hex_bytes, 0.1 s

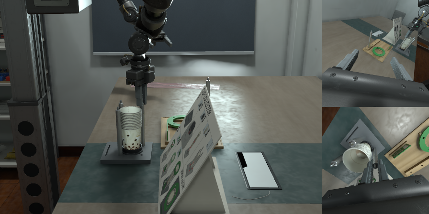R -72 438 1320, 0 100 0, 52 0 86, 15. L -4 341 1882, 43 31 -85, -89 -2 -46, 88. Base. Camera 625, 0 33 94, 100 1 0

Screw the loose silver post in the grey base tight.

8008008008057FEAB1FFF800800800800800800332800800800
